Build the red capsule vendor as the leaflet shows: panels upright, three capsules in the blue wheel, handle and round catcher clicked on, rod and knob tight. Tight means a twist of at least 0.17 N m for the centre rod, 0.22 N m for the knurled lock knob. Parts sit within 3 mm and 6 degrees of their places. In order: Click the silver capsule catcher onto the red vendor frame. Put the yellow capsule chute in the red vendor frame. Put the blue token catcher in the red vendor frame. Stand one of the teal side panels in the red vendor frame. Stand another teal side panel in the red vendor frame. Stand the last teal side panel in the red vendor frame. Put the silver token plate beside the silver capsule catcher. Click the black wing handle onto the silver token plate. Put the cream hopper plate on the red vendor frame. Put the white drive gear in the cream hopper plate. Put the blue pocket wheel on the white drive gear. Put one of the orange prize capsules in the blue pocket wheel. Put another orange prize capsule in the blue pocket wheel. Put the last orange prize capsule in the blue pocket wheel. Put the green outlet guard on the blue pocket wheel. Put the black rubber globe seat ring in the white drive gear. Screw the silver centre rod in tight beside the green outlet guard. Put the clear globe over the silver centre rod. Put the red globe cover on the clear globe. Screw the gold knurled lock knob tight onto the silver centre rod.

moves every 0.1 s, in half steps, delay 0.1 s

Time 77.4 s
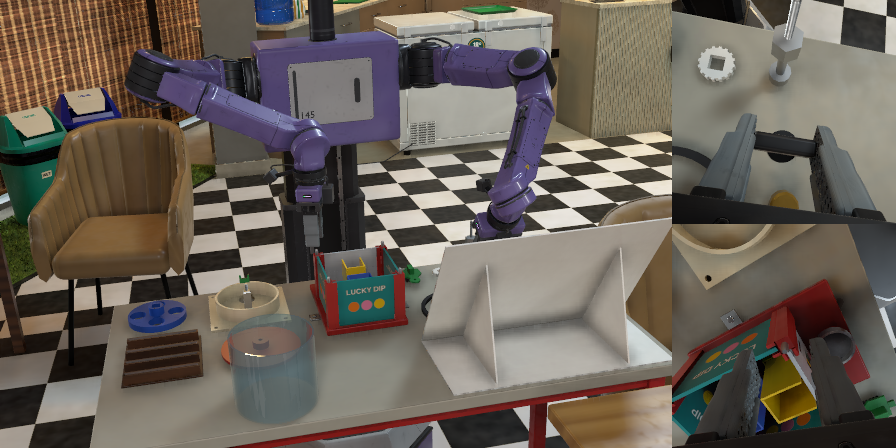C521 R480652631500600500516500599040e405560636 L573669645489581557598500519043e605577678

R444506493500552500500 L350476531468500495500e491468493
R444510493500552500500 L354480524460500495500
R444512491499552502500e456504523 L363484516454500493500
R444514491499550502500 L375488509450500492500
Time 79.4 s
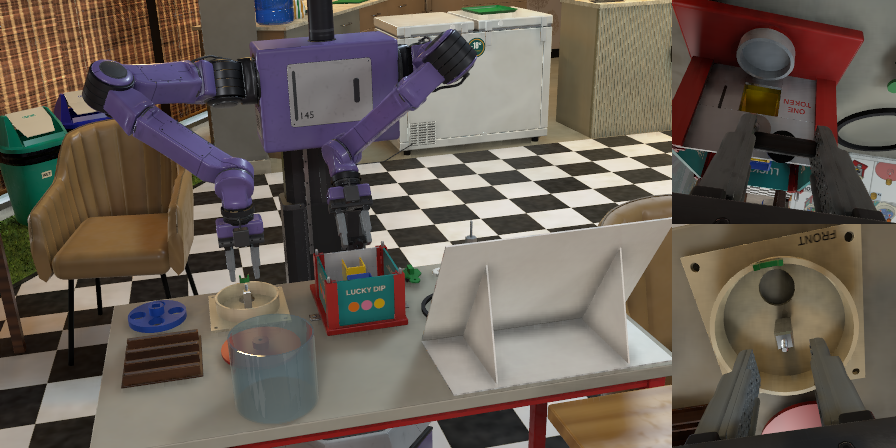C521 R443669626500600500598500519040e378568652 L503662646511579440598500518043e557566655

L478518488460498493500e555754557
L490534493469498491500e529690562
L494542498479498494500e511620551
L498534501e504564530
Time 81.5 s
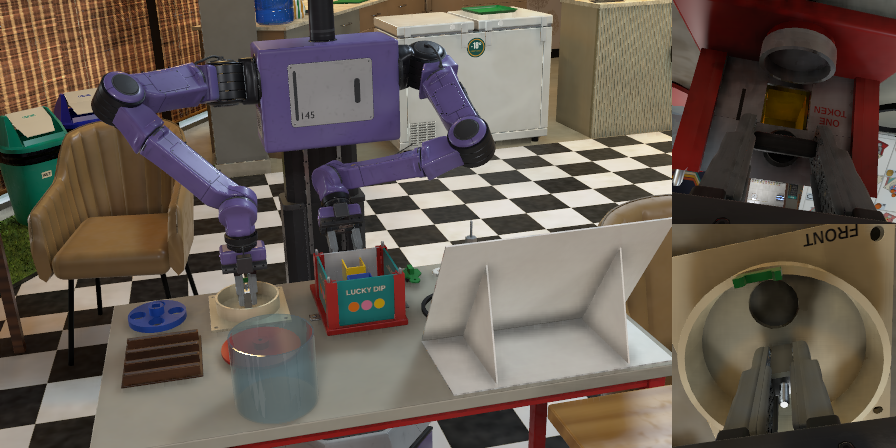C521 R443684626500600500598500519015e384574646 L499669639515562423598500519043e570611664

L504500476
L502500486e505506505
R502502494 L502500494e507518512
L499500504e507528519
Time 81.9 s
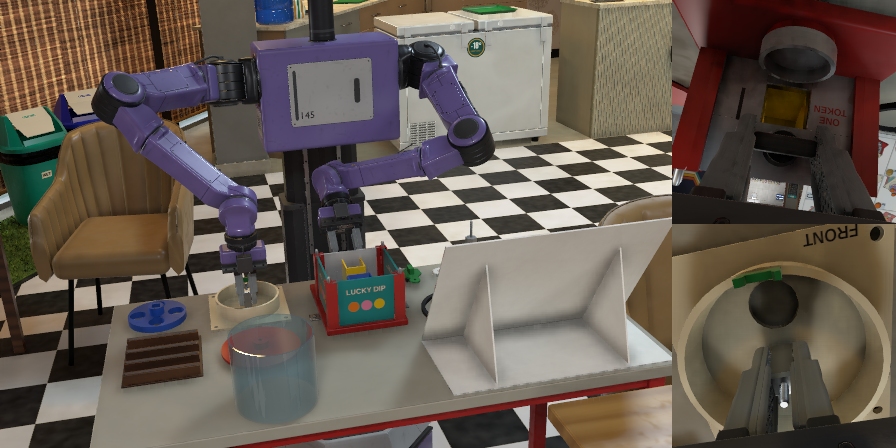C521 R443684627500600500598500519016e384574646 L499668639515562423598500519043e570611664

L497500510e505528518
L497500512e503522513
hold
hold
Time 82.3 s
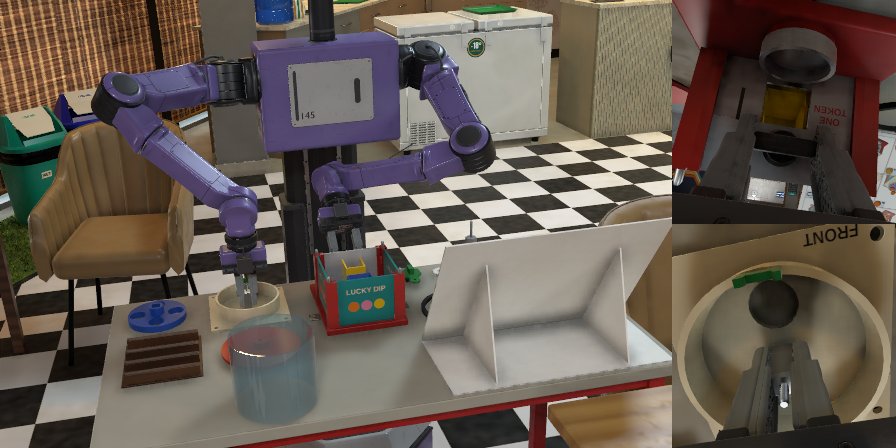C521 R443684626500600500598500519016e384573646 L499668639515561422598500519043e571615667

hold
L498500508500500500515
hold
hold
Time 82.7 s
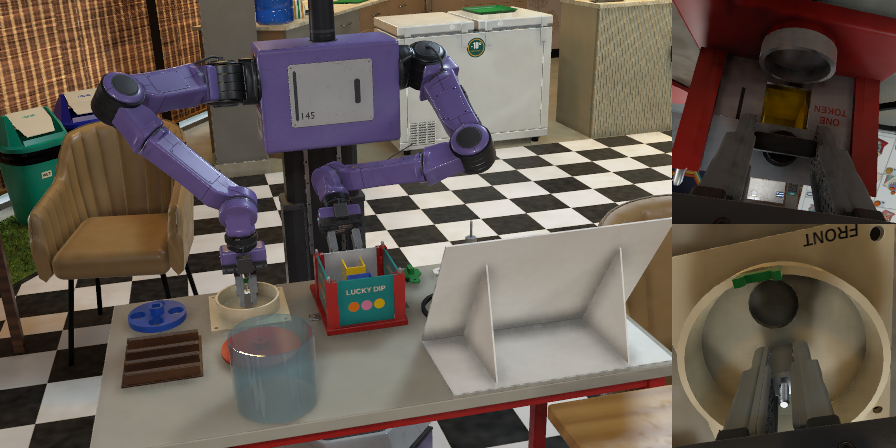C521 R443684625500600500598500519016e384574646 L499669640515561422598500519055e571616667

hold
L500500500
L499498510e503514511
L495496526e505534526
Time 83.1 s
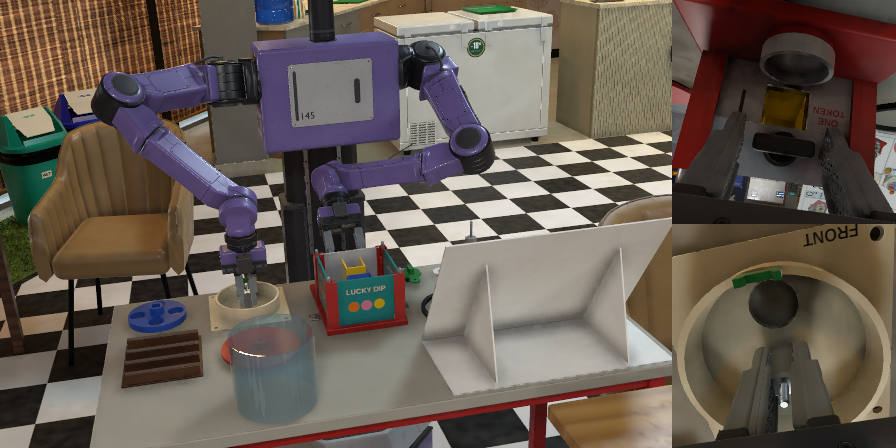C521 R443684626500600500598500519016e384574646 L499669640515561422598500519058e571616667

L496498530508498502500e508538531
L499502527516496502500e510528524
L503504518526494505500e513512514
L505506514533492507500e514504508
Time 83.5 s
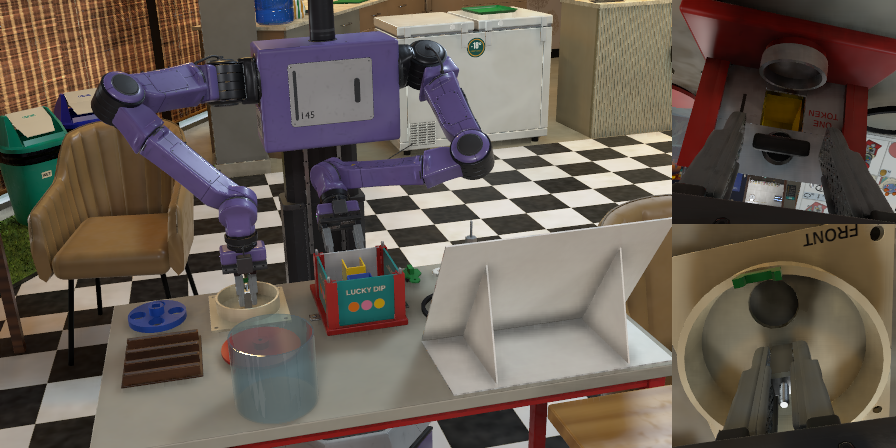C521 R443684626500600500598500519016e384573646 L498668644515564424598500520058e572621671

R500488500 L505506512537492508500
R500468500 L505506514539490509500
R504432499e477476525 L505506514537490510500
R509398498e470462533 L505504514535490510500
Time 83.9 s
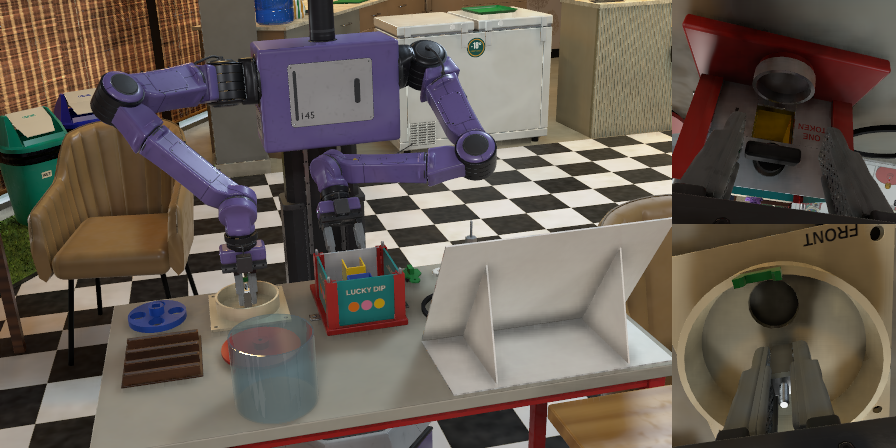C521 R443683626500600500598500519016e383573646 L499669646515577438597500524058e574621672

R523372498e477454531 L505488512529494508500
R538362496e495444519 L508466508519496505503
R560366492e519440499 L533454509517504505500
R580378489e543436479 L570452515521510506500e586468526
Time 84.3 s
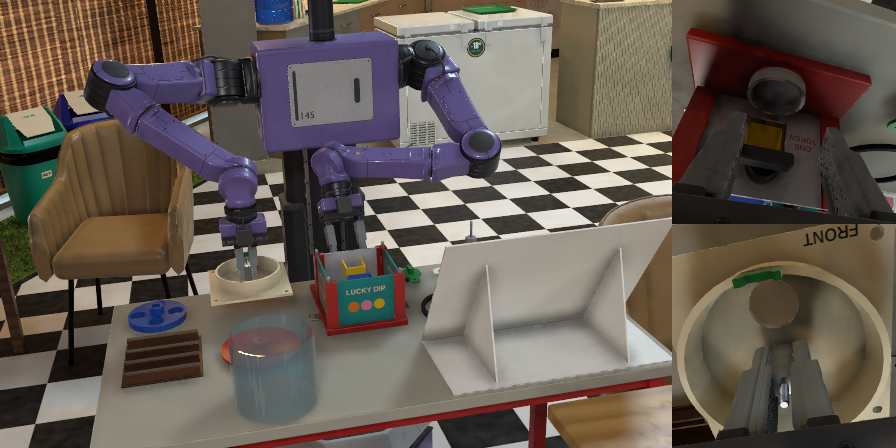C521 R446666625500600500598500519016e379566651 L499668648514587453596500528061e576620672

R602394485e571436460 L606468521529516506500e626460554
R621410484e593438449 L629486528535520508500e643456583
R633432483e611448444 L639506530538522506500e643454604
R640450481e623462445 L641520531538522506500e631450617
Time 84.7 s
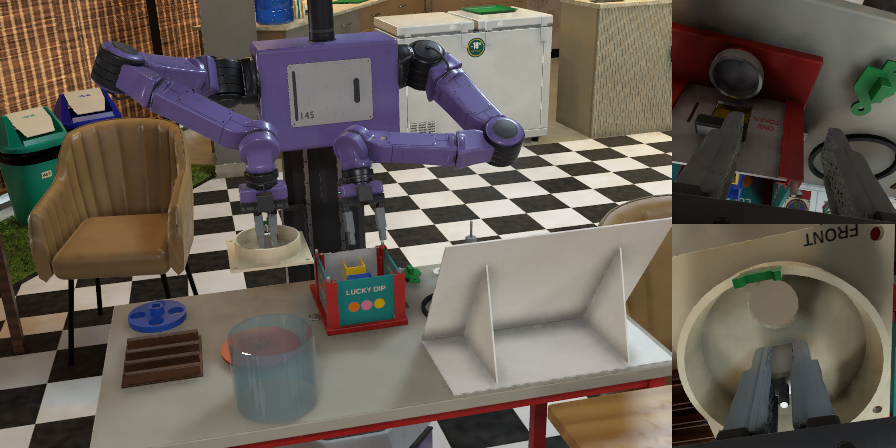C521 R459648623500600500598500519016e388556646 L513662651508593465598500521061e592615679

R644470482e631478447 L638532532538522506500e612448620
R647486480e636492451 L637542532536522504500e590448616
R647504480501500498500e636508457 L631556528534520503500e567454602
R645520480e635522463 L622570525531520500500e547466584
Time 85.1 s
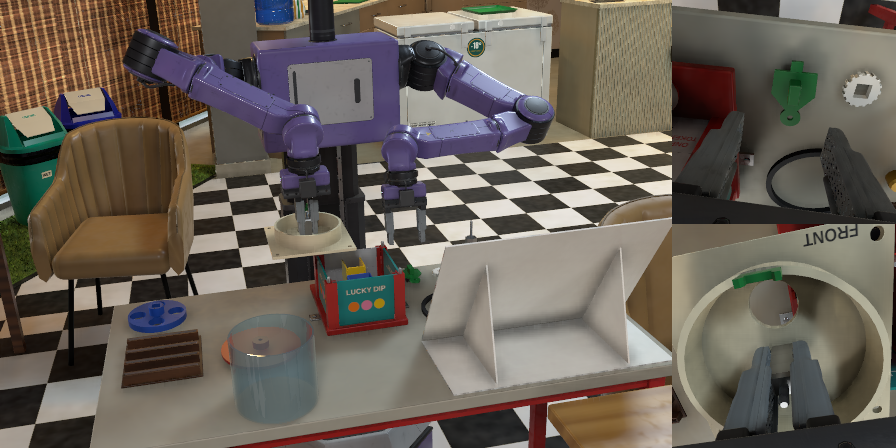C521 R481642620499600500598501519016e408551638 L534666656501599484600500509061e611607697

R616536485 L594574520525514501500e526482557
R580544489 L560570515516510500500e510498532
R541540495 L529550508e502506515
L511530505
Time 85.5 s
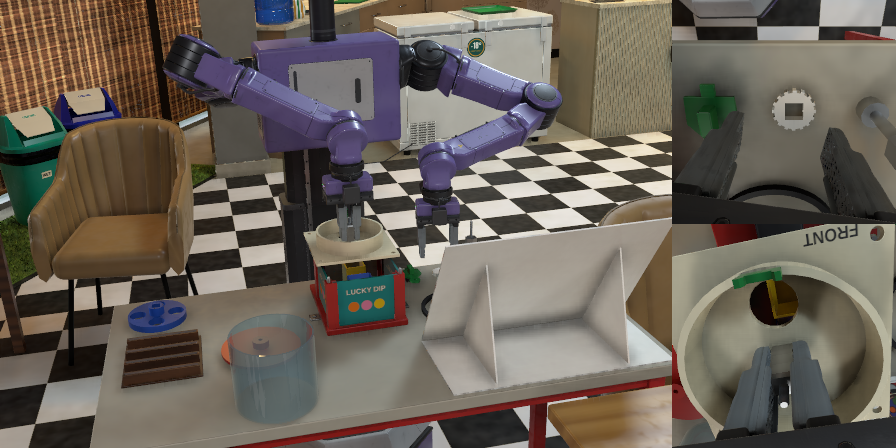C521 R501647617499600501598501519016e427555633 L551677659500600499600500500061e617603708

hold
hold
hold
hold
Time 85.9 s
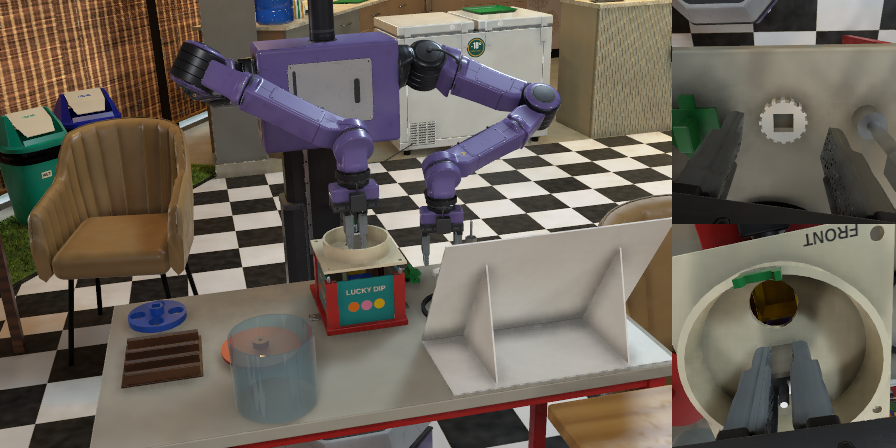C521 R503650617500600500598500519016e430557632 L552681660500600500600500499061e617604709

R500508500 L498514499
R499516502 L498528499
R499524502 L498538499
R500524500 L500538500
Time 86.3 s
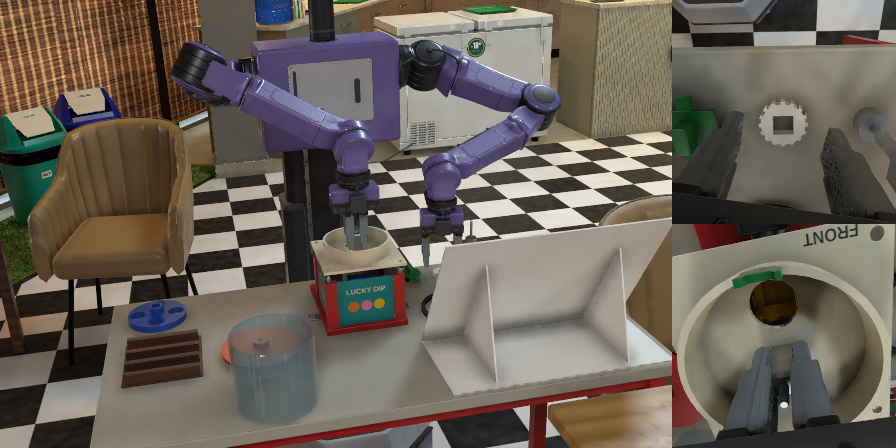C521 R503651617500600500598500519016e430558632 L552683660500600500600500499061e616604709

R500522500498498499500 L500526500
R500520500
L499506502
L499502502
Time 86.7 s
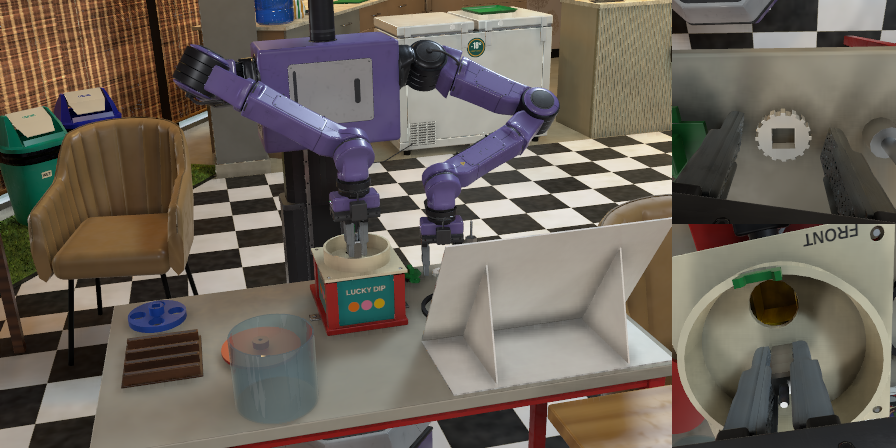C521 R503655617500600500598500519016e431560631 L552688660500600500600500499061e615606708

R500502500
L500500500500500500460
L500500500500500500460
L500500500500500500460
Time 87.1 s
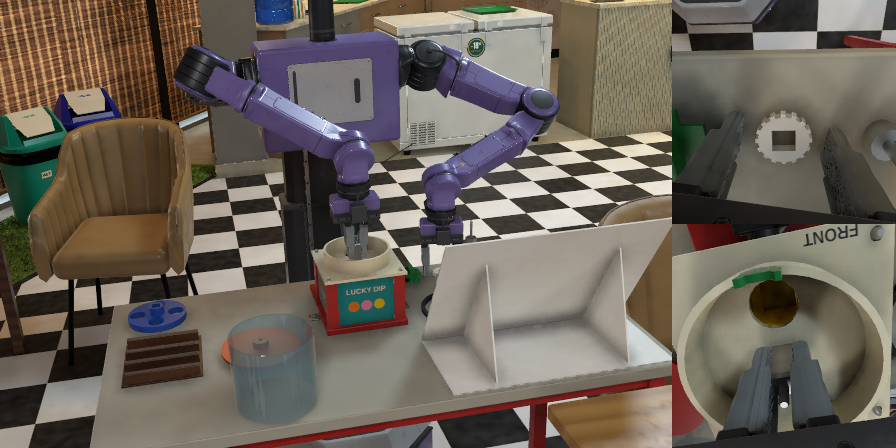C521 R503656617500600499598500520016e431560631 L552688660500600500600500499055e615606708

L500500500500500500490
L500500500500500500490
L500500500500500500490
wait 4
R500502500500500500518
hold
hold
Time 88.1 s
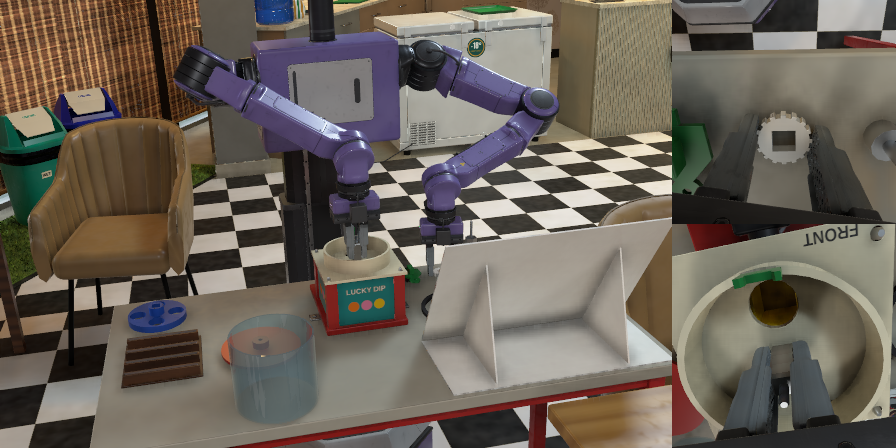C521 R503656617500600499598500520021e431560631 L552688660500600500600500499040e615606708

hold
R500488500 L500488500
R500468500 L500470500
R489438501e475468510 L493440494
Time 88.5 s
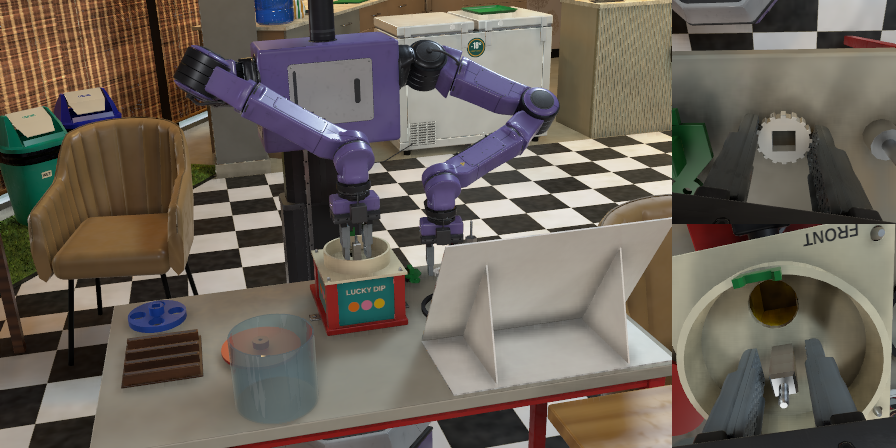C521 R503656617500600499598500520034e431560631 L552687660500600500600500499040e615606708

R470410502e450454515 L480408484e503480482
R437406503501500498520 L463388469e494482461
R401420504 L446380454e481486434
R370450503502500501500 L431386441e469486410
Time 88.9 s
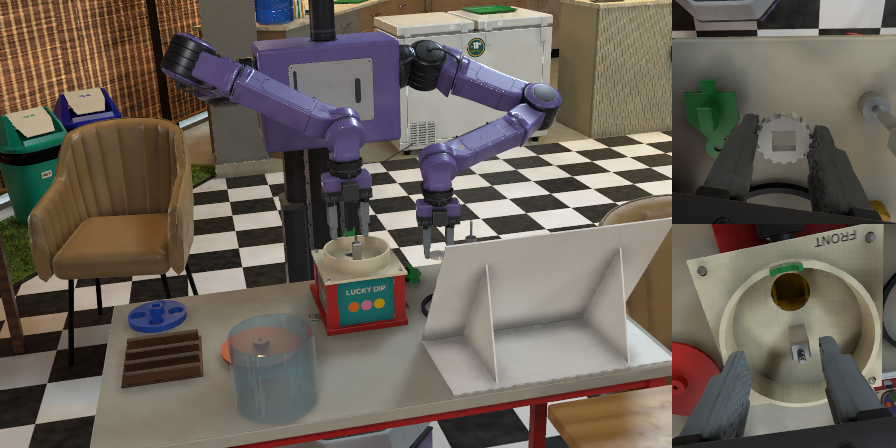C521 R498643617501600499598500520054e425554633 L549674657500600500600500499040e616603706

R353478505 L421392432e453486393
R347500505 L413400426e444482387
R347516505 L409406423e431476383
R346526507 L406414420e422468385
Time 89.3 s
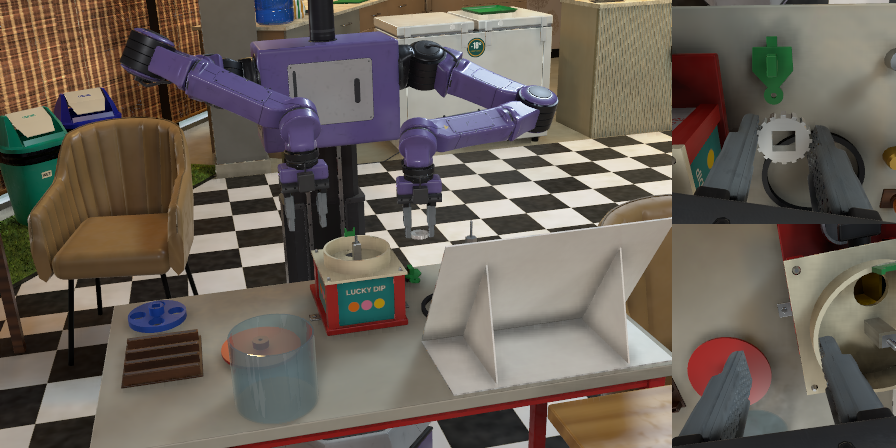C521 R473639618501600500598499520054e398552642 L535655645500600500600500499040e608600687

R346534507 L403420417e414466391
R348540508 L397428413e406466399
R349546506 L394436410e397466407
R351550506 L394454410e390474418
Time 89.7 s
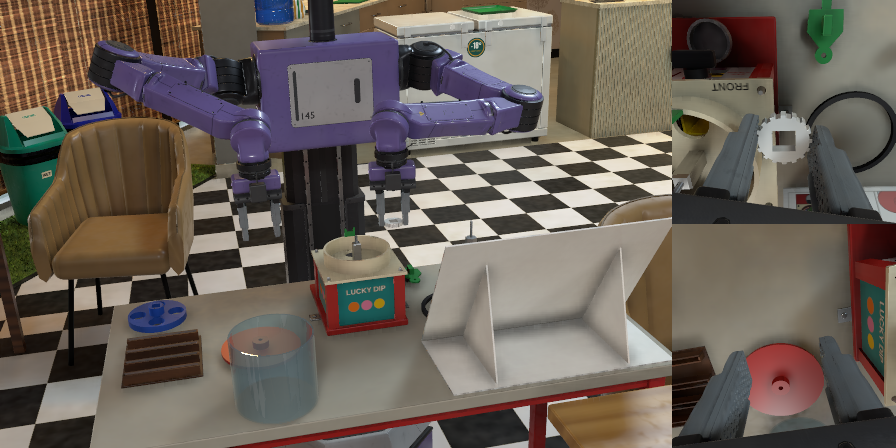C521 R452644618501600500598499520054e383557650 L522644633500600501600500499040e598596673

R353556507 L394478410e386488431
R355560507 L409506425e398502449
R355562507 L438530447e427518471
R357568508 L468540472e463528492
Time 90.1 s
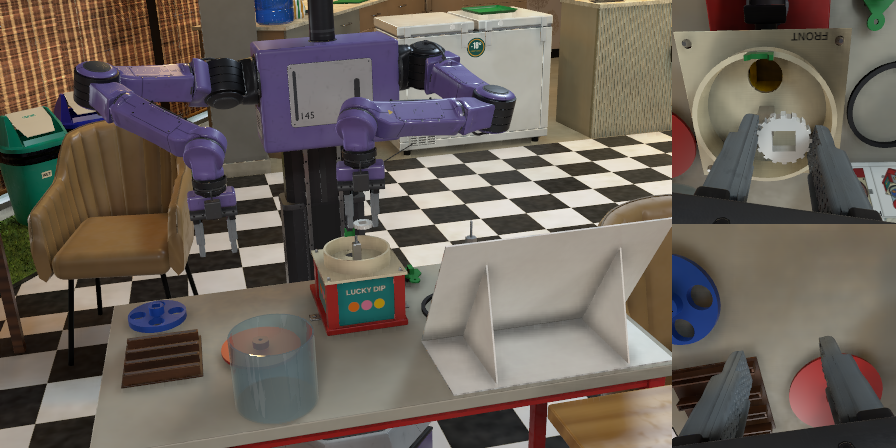C521 R429652619501600500598499520054e367569666 L506641619501600501600499499040e580592661

R359572509
R365578508
R369584507
R388586506
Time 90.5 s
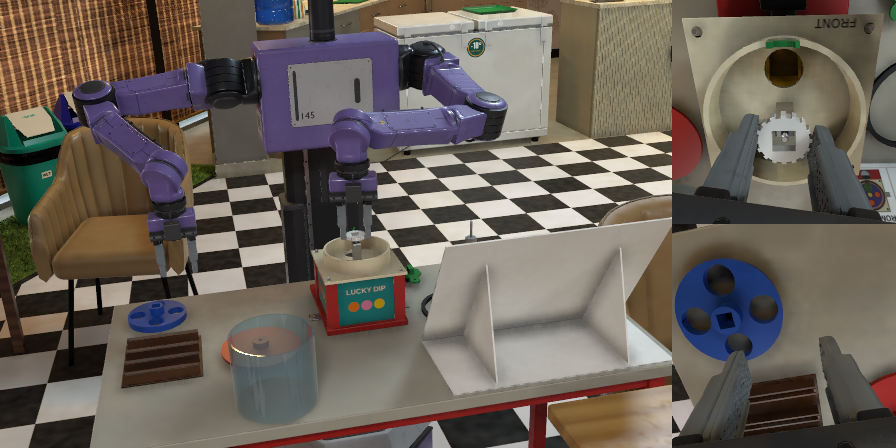C521 R407663619501600500598499520054e360583683 L503645617500600500600500499040e575596660

R420580505 L500502500
R451562503
R477538502
R491516502499502502500
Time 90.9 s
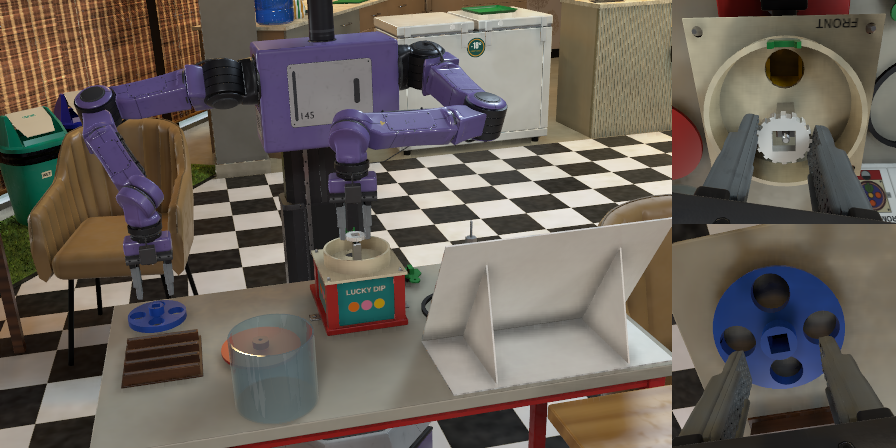C521 R395675620501600500598499520054e359587688 L503645617500600500600500499040e575596660

hold
L500500500
R500500500
hold
R501510498 L500504500
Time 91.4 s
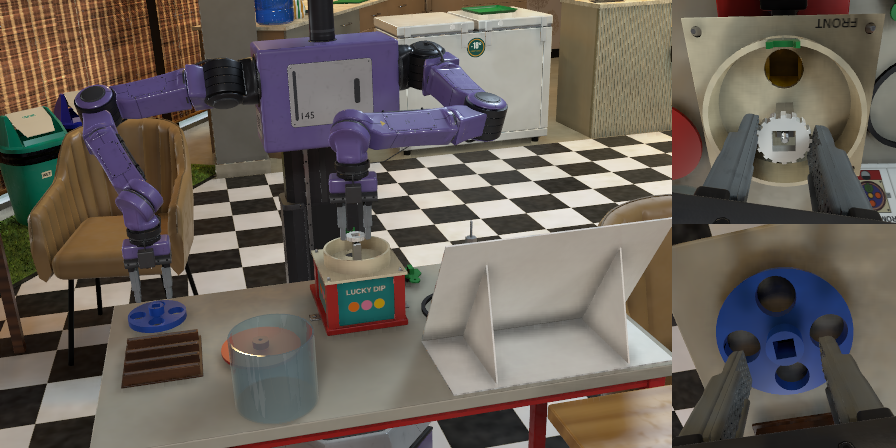C521 R394676620500600500598500519054e359587688 L503645617500600500600500499040e575596660

R500528500 L500514500
R500542500 L500522500
R502548501 L502530501
R500538500 L502538501
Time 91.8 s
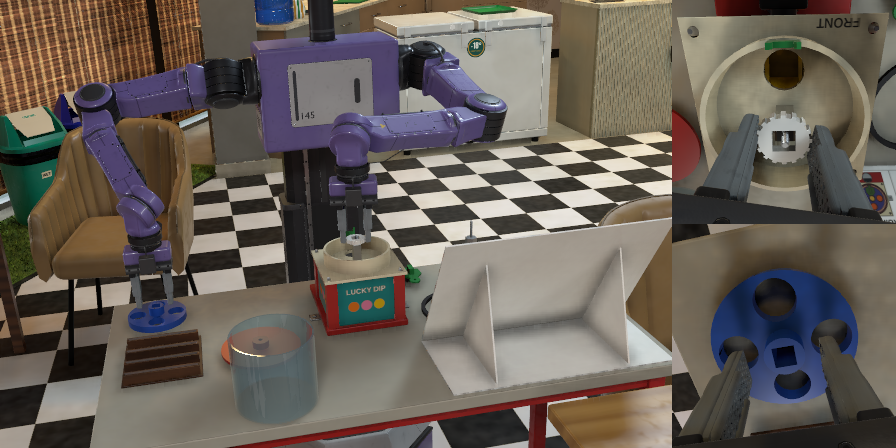C521 R394680620500600500598500519054e359585685 L503648617500600500600500499040e575597660

R500524500 L502552501e495534509
R500510500498498499460 L500554500
R500502500498500499460 L500546500500498500500
R500500500500500500464 L500530500
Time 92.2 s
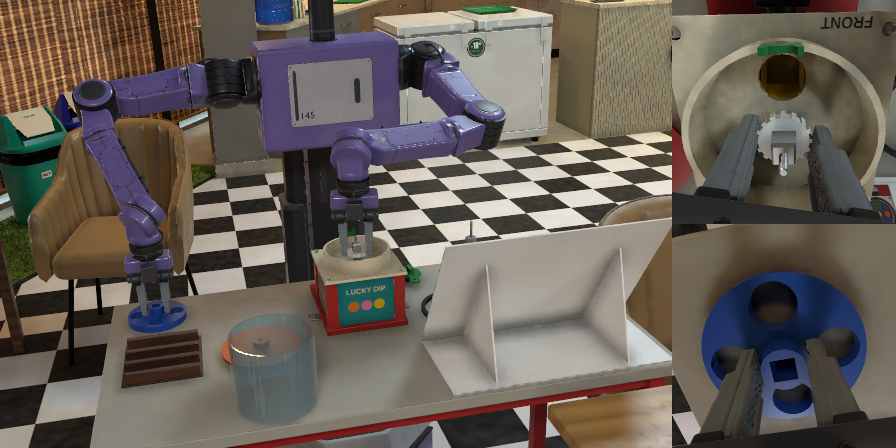C521 R394684620500600500598500519031e360582681 L503655617500600500600500499040e575601661

R502500501500500500500
L500508500500500500500
hold
hold
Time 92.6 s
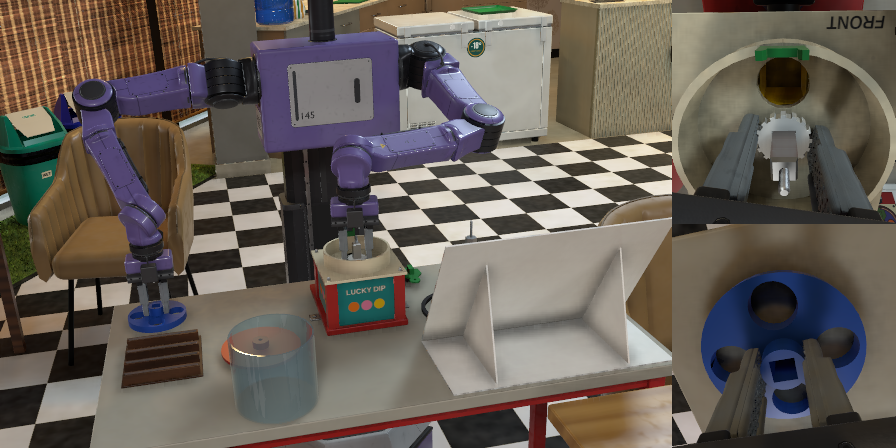C521 R394684620500600500598500519031e360582681 L503658617500600500600500500040e574603662

hold
hold
hold
L500502500500500500516
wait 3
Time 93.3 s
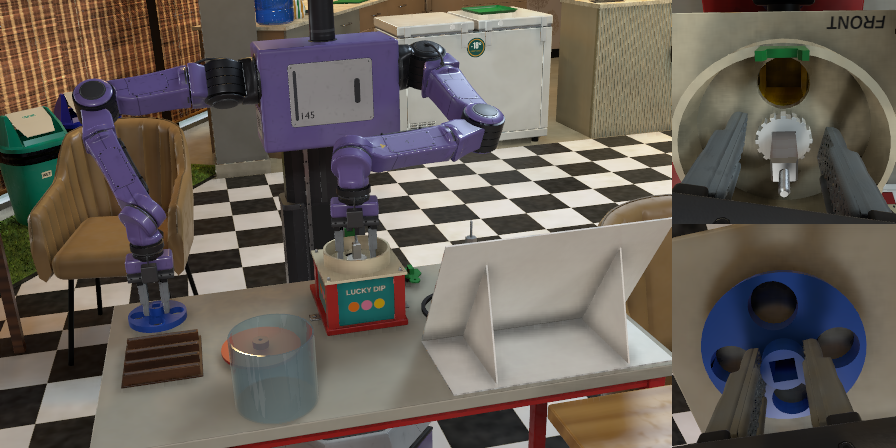C521 R395684620500600500598500519031e360582681 L503658617500600500600500500056e574603662

R500490500 L499488502
R500470500 L500468500
R519446499 L506438500e508468492
R550422499 L515408498e515450490
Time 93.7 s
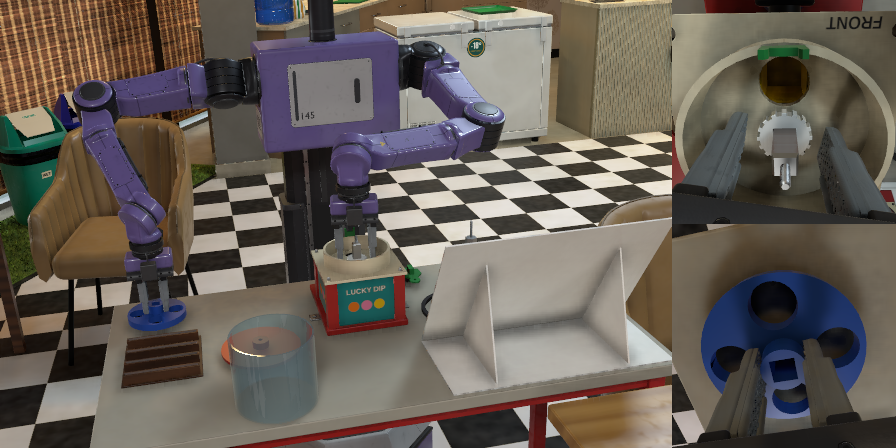C521 R395681620500600500598500519031e360584684 L503654617500600500600500500056e575601661

R583410500 L542400499500498500496e537448500
R607408496 L578410495500496500500e559450512
R621414496 L614440492502492501500e581466531
R630418495 L636470488502492501500e591484546
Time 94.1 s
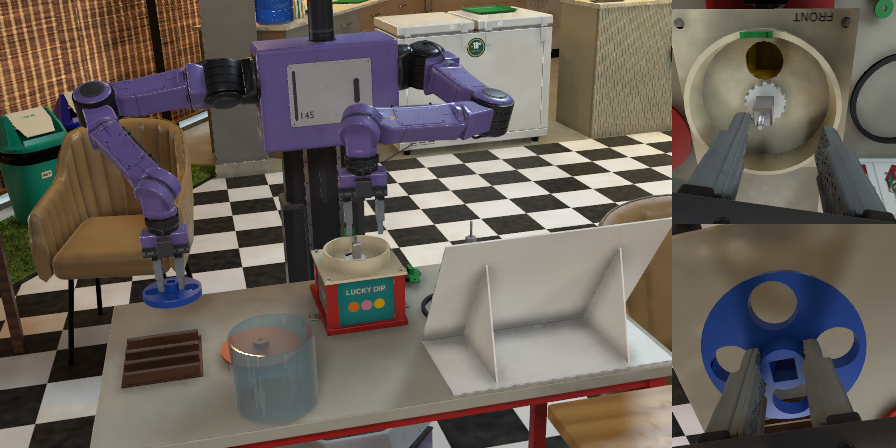C521 R407669620500600500598500519031e360583683 L510641617500600500600500501052e579595661

R633424498 L646498489502490501500e590502556
R635428498 L648518489501492498500e586512563
R637432499 L648532489501490498500e579518568
R640434497 L646542491501492498500e569520567
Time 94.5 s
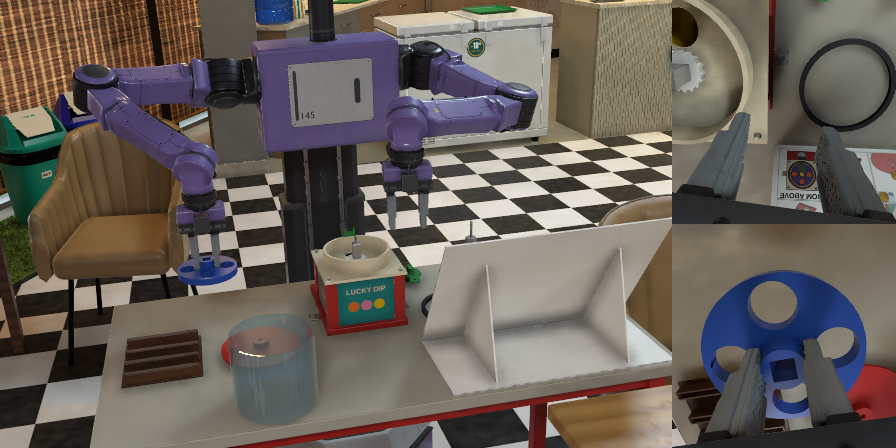C521 R427657619499600500598501519031e365572669 L532641615499600500600501506052e593593669

R642436498 L644550490501490498500e559520564
R644440496 L644556490501492498500e549524561
R644442496 L640560489500490500500
R644446496 L638564490500492500500
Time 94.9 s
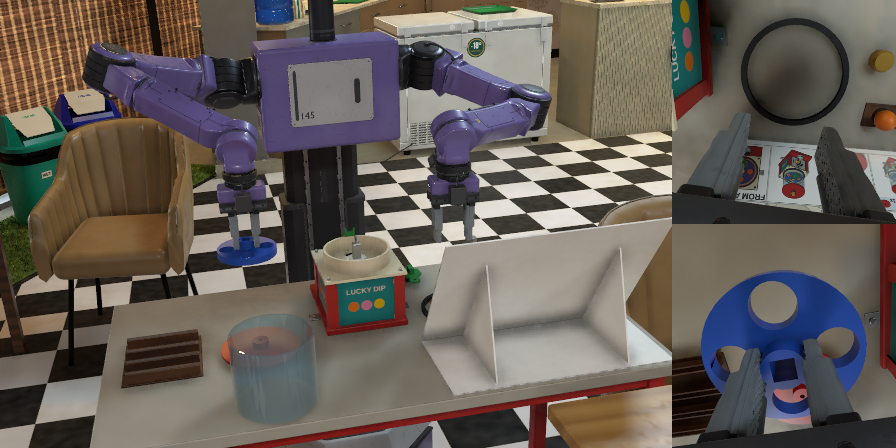C521 R449647618499600500598501519031e379559654 L555648613500600501599500511052e603597680

R646448497e619448438 L635568492498492499500e530520550
R648452497e623458445 L633572491499492498500e523522544
R651456496e625470452 L629578492499492498500e515524537
R652462497e630478459 L622584492500492500500e509524527
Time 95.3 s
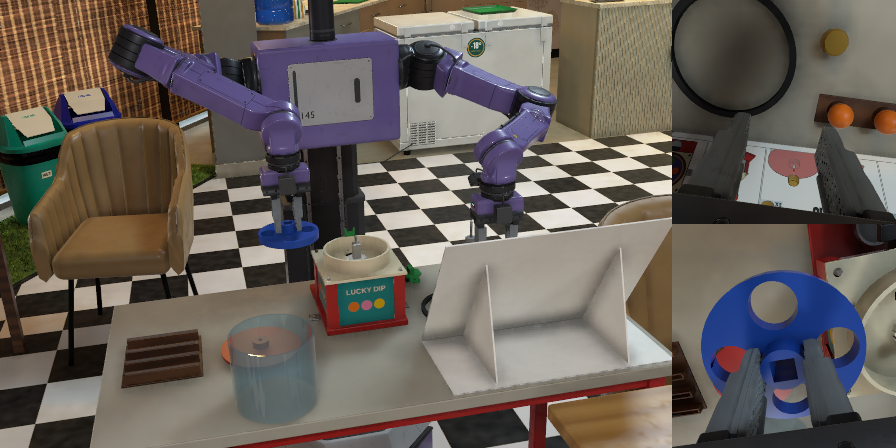C521 R472639618499600500598501519031e398549643 L576659611500600500599500515052e608600688

R651476496e632488464 L602584493500494500500e502524517
R649494496e635502469 L572578495
R625516497e617516474 L540558497499498498500
R588536497 L517536498
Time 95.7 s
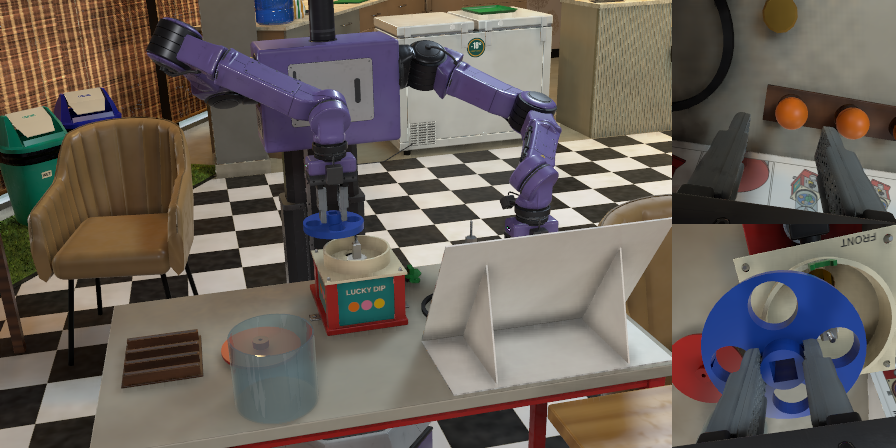C521 R495636617499600500598501519031e418547637 L592672610499600501598501518052e609604691

R548540499
R519530499
hold
hold
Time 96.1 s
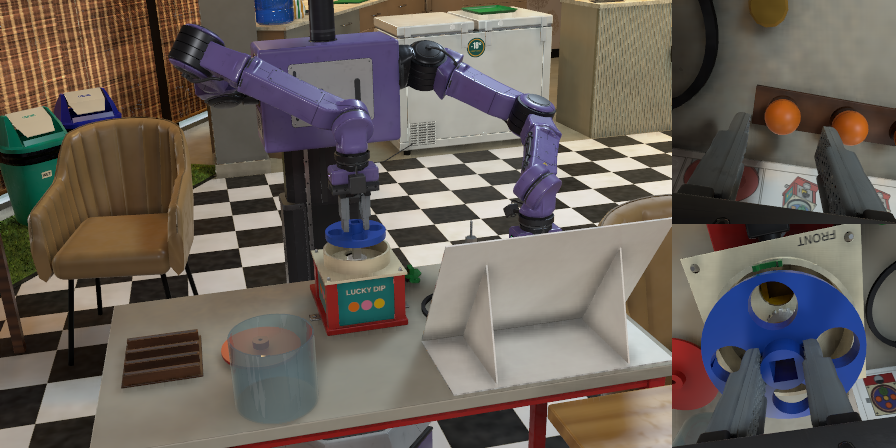C521 R503641617500600500598500519031e429550635 L593675610500600500598500519052e608605691

hold
hold
R501510498 L500510500
R501518498 L498520501499498502500
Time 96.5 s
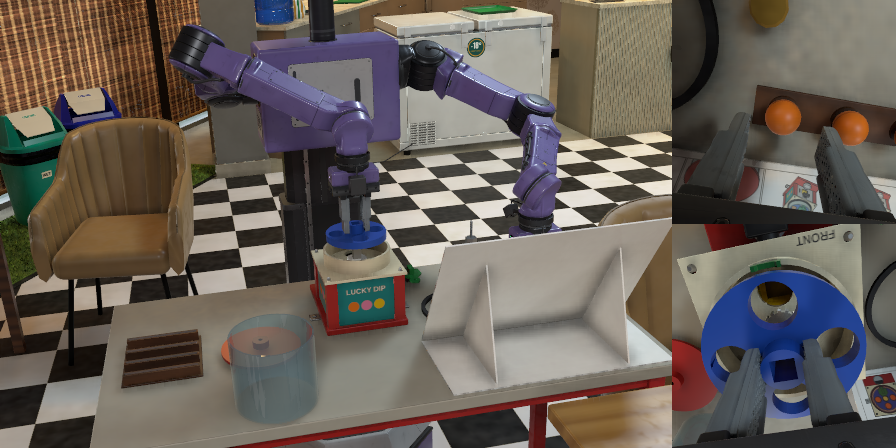C521 R503641617500600500598500519031e430550634 L593675610500600500598500519052e608605691

R500524500 L498534501
R500528500 L498542499
R500536500 L500542500
R500546500e507528490 L500534500
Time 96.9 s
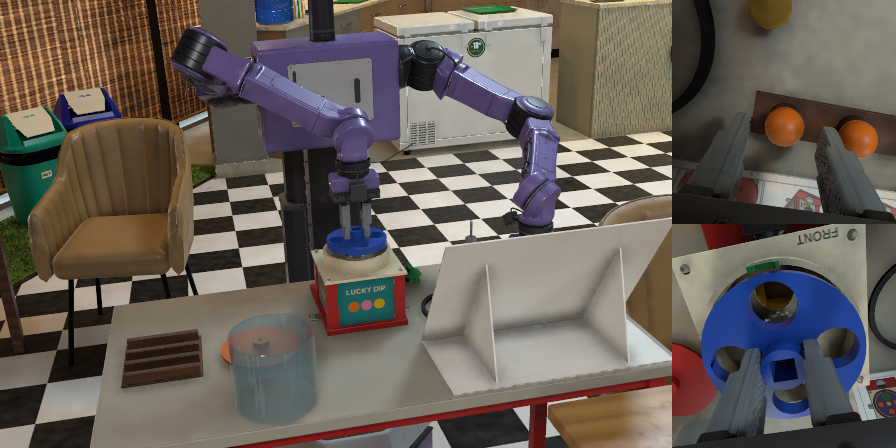C521 R503645617500600500598500519031e431552634 L593681610499600500598500520052e608606691

R500544500
R500534500 L500510500
R500520500
hold
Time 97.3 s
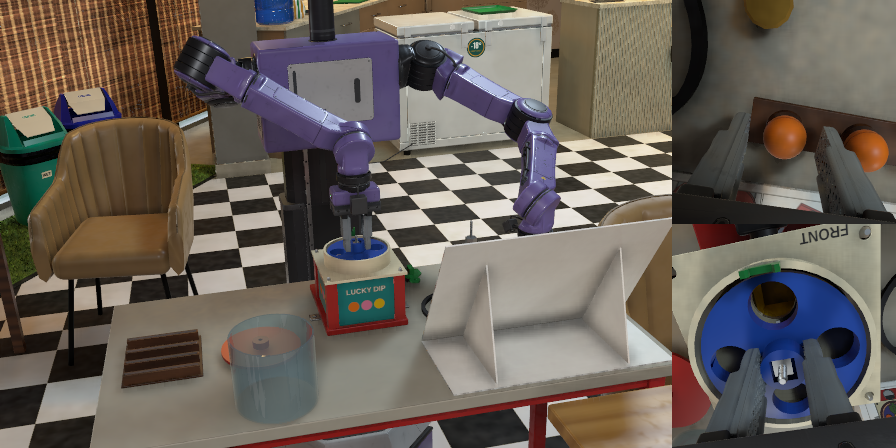C521 R503652617500600500598500519031e432556632 L593684610500600500598500520052e607608690

hold
L500500500500500500460
L500500500500500500460
L500500500500500500466
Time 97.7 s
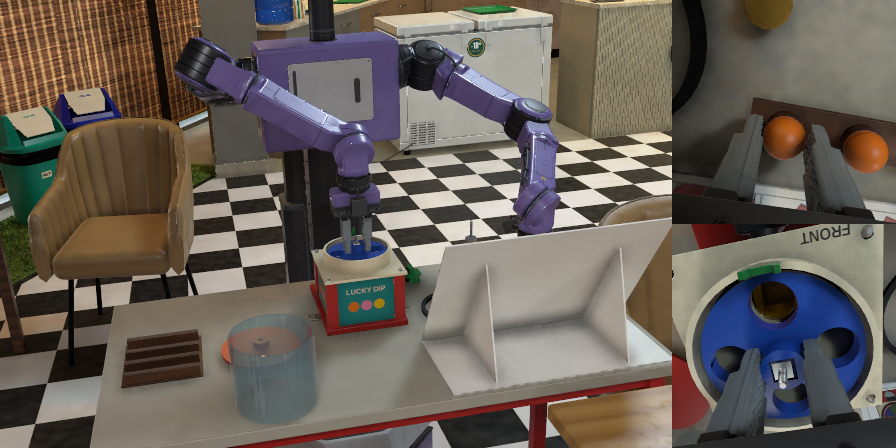C521 R503652617500600500598500519031e432556632 L593684610500600500598500519030e607608690

hold
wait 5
R500502500500500500517
hold
hold
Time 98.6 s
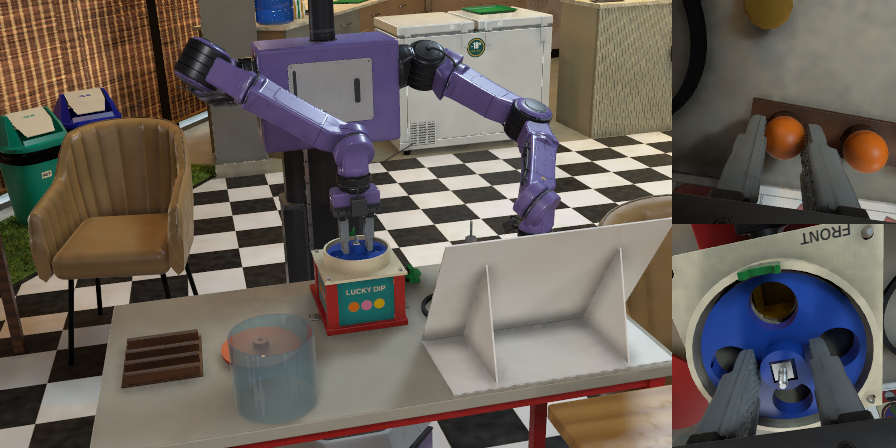C521 R503653617500600500598500519048e432556632 L593684610500600500598500519029e607608690

hold
R500488500
R500470500
R492448492500492500500 L500488500
R482428476500480500500e464478509 L500468500e507494506
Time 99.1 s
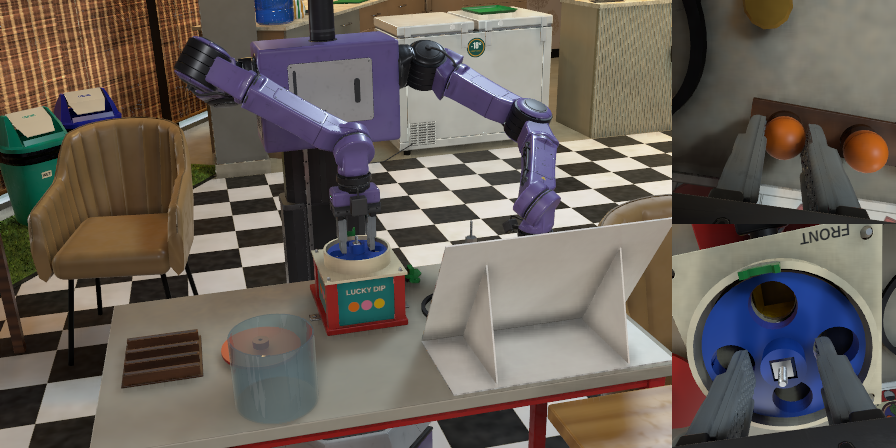C521 R503651617500600500598500519048e432555633 L593684610500600500598500519029e607608690

R470426458500468500482 L485442500
R460440443500458500500 L457416498
R454458435500452500500 L424402498
R450476432500450500500 L399404497e498474479
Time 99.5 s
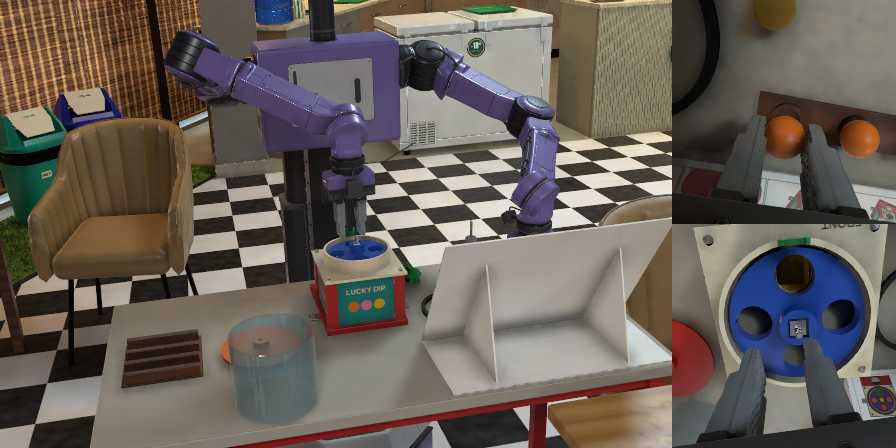C521 R500641612500600500594500533030e426553634 L591677610500600500598501520029e608606691

R451486430500448500500 L380412498e486482467
R451492430499448502500 L368420497e476486458
R451496430499448502500 L362426495e467484447
R451500430499450502500 L358432496e460482441
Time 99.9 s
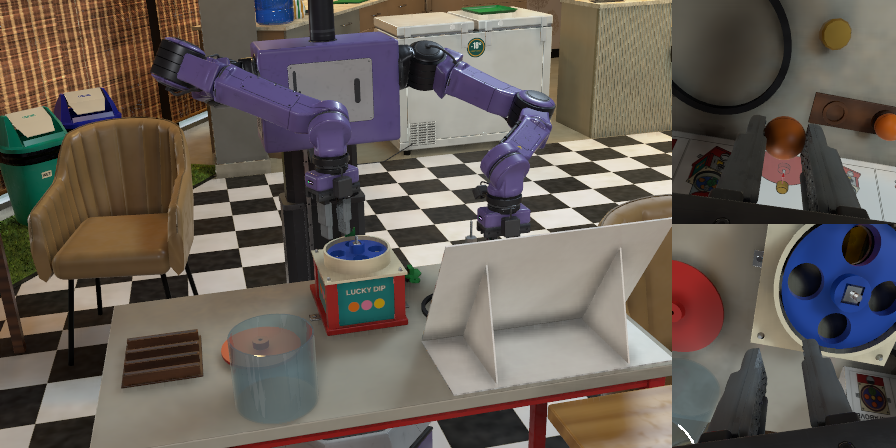C521 R492637601500600500582500558030e419556633 L574662609500600500598500520029e607602687

R450504432500450500500 L358436496e453480437
R450506432500450500500 L355440497e445480435
R450508432500448500500 L356444495e438478433
R450510432500448500500 L354448497e429478433
